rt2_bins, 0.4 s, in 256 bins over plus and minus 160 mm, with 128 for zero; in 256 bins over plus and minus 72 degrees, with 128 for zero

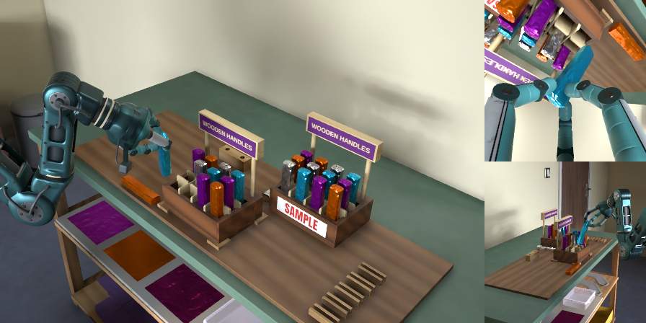R 528 -8 239, 54 45 -71, -65 76 -2, 19, tips 0 -22 152, 7 4 150, -21 12 151. Base. Camera 436 -1001 834, 23 80 -55, 96 -26 2

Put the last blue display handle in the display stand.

0 169 128 125 96 129 147 248 128 128 128 128 128 128 128 128 128 128 128 128
